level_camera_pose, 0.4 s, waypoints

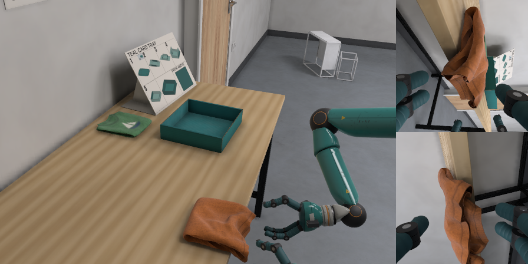R 232 738 824, -99 16 7, 14 98 -15, 72, tips 0 -45 146, 12 44 147, -12 44 147. L 178 729 656, -59 22 77, 3 -96 29, 72, tips 0 45 145, 12 -44 147, -12 -44 147. Base. Camera 1548, 2 48 87, 100 -3 0
R558684456401516507514598485072t500500500i500500500m500500500 L545682414441522577503404529072t500500500i500500500m500500500 B500500500

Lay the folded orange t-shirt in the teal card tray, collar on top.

R557687456401514504514599499080t500496500i500504500m500504500 L545685415432509573495400507080t500504500i500496500m500496500
